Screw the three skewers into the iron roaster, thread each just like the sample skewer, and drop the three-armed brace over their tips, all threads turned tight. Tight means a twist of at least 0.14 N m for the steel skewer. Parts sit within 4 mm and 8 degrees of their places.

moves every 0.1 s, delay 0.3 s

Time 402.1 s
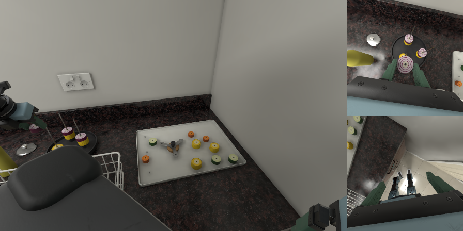C534 R565573264509599513582500443110e589473201 L380588362493587548599500515042e369547259 E535534

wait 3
L501499501
hold
L501499501
hold
hold
L498501511
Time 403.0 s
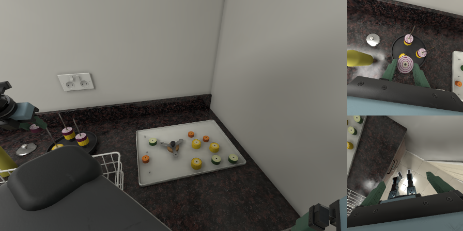C534 R565573264509599513582500443110e589473201 L380588362493587548599500515042e369547259 E535534

L496503522
L497507522
L498510514
L499512506
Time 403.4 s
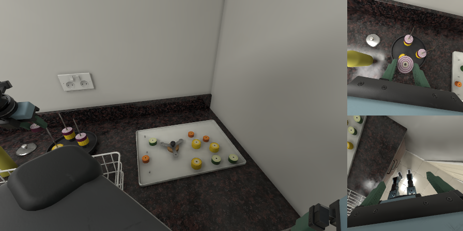C534 R565573264509599513582500443110e589473202 L379588365493587548599500515042e369547264 E535534

L499517501e500506501
L500532499e500508500
L500545500e500508501
L500548501e500507503
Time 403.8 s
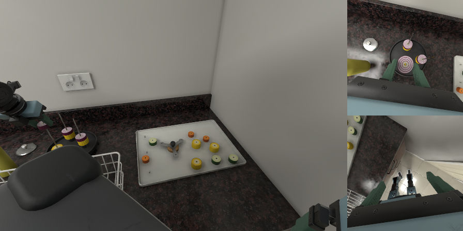C534 R565573264509599513582500443110e589473201 L379594370493587548599500515042e369548267 E535534

L501545500e500507505
L501533500
L500521500
L500510500
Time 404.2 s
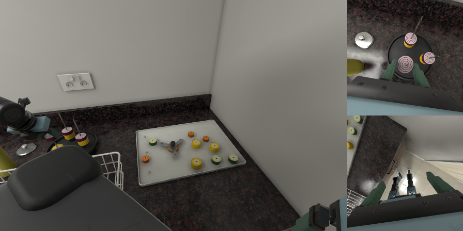C534 R565573264509599513582500443110e589473201 L379612370493587548599500515042e370551269 E535534

hold
hold
L500500500500500499500
hold
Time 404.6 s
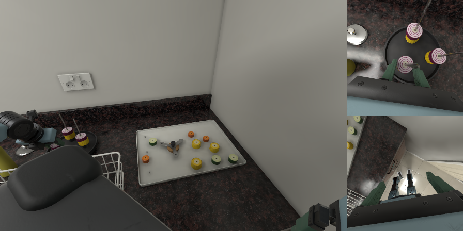C534 R565573264509599513582500443110e589473201 L379620370492587548599500515042e370551270 E535534

hold
hold
hold
hold
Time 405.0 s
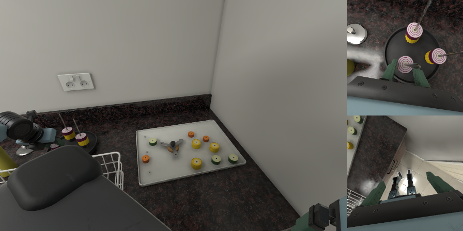C534 R565573264509599513582500443110e589473201 L379620370493587548599499515042e370552270 E535534

L499500499
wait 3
L500501500500500500513
hold
L500500500
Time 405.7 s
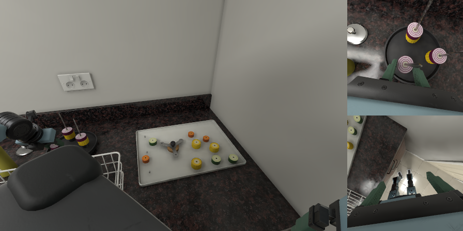C534 R565573264509599513582500443110e589473201 L378620370493587548599499515043e370552269 E535534

hold
L500492500
L500478500e500498495
L500464499e499496494
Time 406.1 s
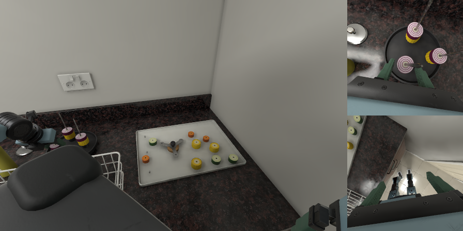C534 R565573264509599513582500443110e589473201 L378620370493587548599499515055e370551269 E535534

L500453499e499493494
L500448500e499492497
L500448500e500492500
L506454502499500501500e500493504
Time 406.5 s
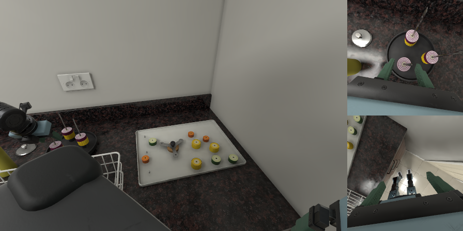C534 R565573264509599513582500443110e589473201 L378605370493587549599499515055e369549267 E535534

L515467504499499501500
L528485506499498500500
L541503509498497499500
L548514511498497500500
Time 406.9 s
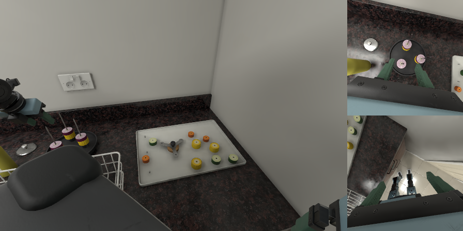C534 R565573264509599513582500443110e589473201 L382586371493588548599500516055e370546269 E535534

L550518511498497500500
L550518510498497499500e508504535
L549517510498497499500
L549517510498497499500
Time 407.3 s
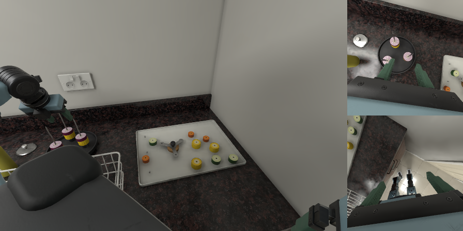C534 R565573264509599513582500443110e589473201 L401590375491589545598500520055e372544280 E535534

L549518510498497500500
L550517510498497500500
L550517510498497499500
L549517511498497499500
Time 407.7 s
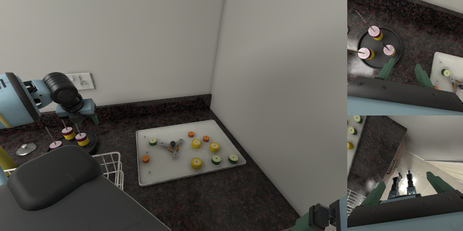C534 R565573264509599513582500443110e589473201 L426598380489590541597500525055e377546298 E535534

L549517511498497499500
L549517510498497499500
L549517510499497499500
L549517510499497499500
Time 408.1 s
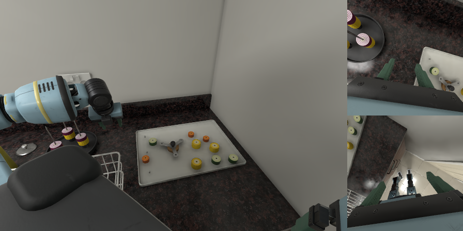C534 R565573264509599513582500443110e589473201 L445605384488592538596500530055e389550316 E535534

L549517511498497499500e541508531
L546520510498498500500
L540524508499498500500
L527526505499498499500
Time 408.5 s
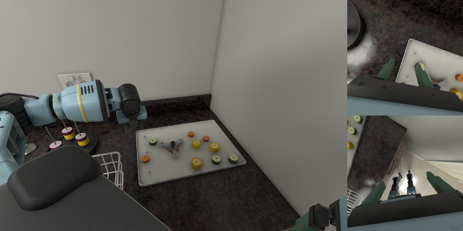C534 R565573264509599513582500443110e589473201 L469613389488593535594500535055e406555331 E535534

L513521503
L503513501
L500506499
hold
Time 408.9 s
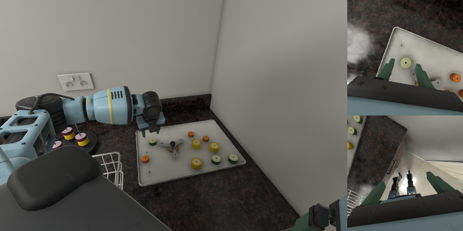C534 R565573264509599513582500443110e589473201 L479623391487593533593500536055e418559337 E535534

L500500500
hold
hold
L501513501
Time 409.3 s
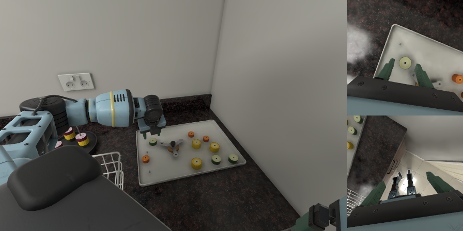C534 R565573264509599513582500443110e589473201 L479624391487593534593499536055e418560337 E535534

L502524501
L502525500
L501518501
L500510500
hold
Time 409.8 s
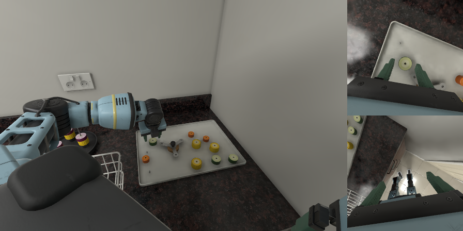C534 R565573264509599513582500443110e589473201 L480631391487593534593499536055e420562338 E535534

hold
hold
hold
L500500500500500500460
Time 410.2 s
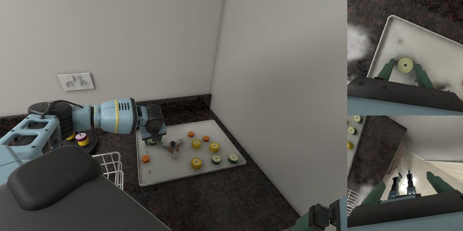C534 R565573264509599513582500443110e589473201 L480634391488593534593499536055e420563338 E535534

L500500500500500500460
L500500500500500500460
L500500500500500500490
L499492500500500500490
L498478500500500500490
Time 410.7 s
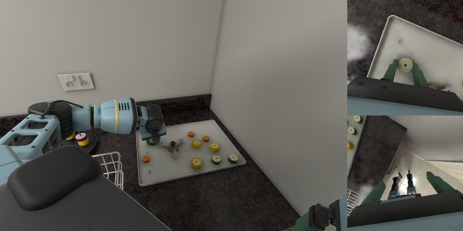C534 R565573264509599513582500443110e589473201 L480634391488593534593499536038e420563338 E535534

L491467500
L478462498
L465465498
L457470499
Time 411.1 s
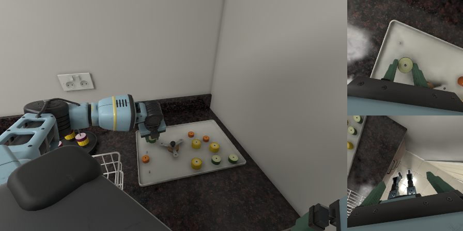C534 R565573264509599513582500443110e589473201 L478626391488593534593499536038e417560337 E535534

L453474499
L453475498500500501500
L453475498
L454475498
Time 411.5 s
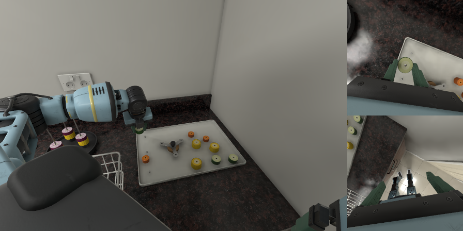C534 R565573264509599513582500443110e589473201 L460612390488593534593499536038e403554329 E535534

L453475498
L452476499
L452477499
L452477498
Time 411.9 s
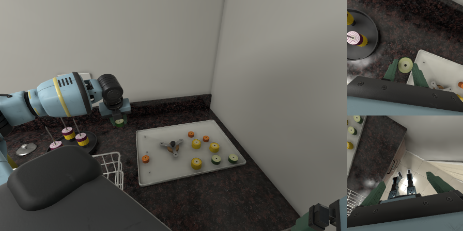C534 R565573264509599513582500443110e589473201 L440601389487593534593500536038e390550317 E535534

L451478498e484497476
L451480499e486500477
L451482499e488501479
L449484498
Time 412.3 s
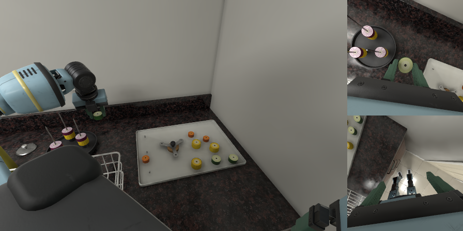C534 R565573264509599513582500443110e589473201 L416590389487593534593500536038e382547306 E535534

L449487498
L449490498
L455495499
L465502499
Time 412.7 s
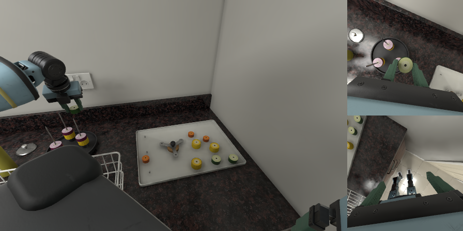C534 R565573264509599513582500443110e589473201 L393584388487593533593500536038e377547298 E535534

L477509500
L488514500
L497513500
hold
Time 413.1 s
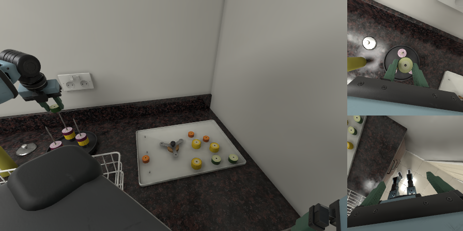C534 R565573264509599513582500443110e589473201 L380586388487593533593500536038e376547294 E535534

hold
hold
L500500500
hold
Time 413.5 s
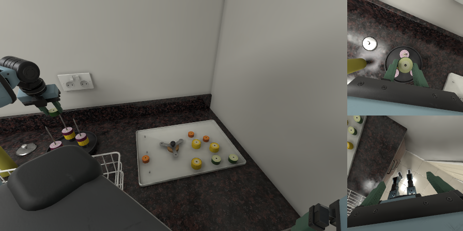C534 R565573264509599513582500443110e589473201 L379588387487593533593500536038e375547293 E535534

hold
hold
hold
L501500501
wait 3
L497502510
L493504519
L494506518
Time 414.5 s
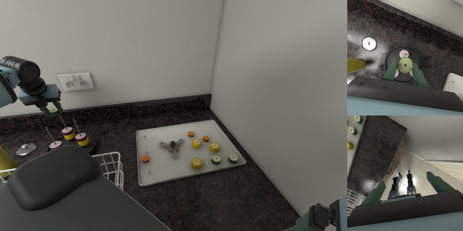C534 R565573264509599513582500443110e589473201 L379588388487593533593500536038e375547293 E535534

L497508511
L498511505
L499516501
L500527500
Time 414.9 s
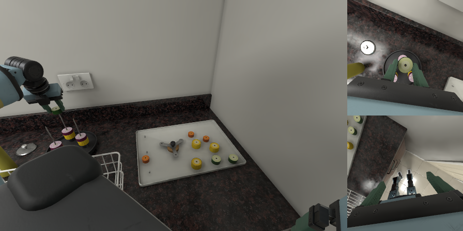C534 R565573264509599513582500443110e589473201 L377591394487593533593500536038e378547299 E535534

L500539501e499505499
L500543500
L501539500
L501529500
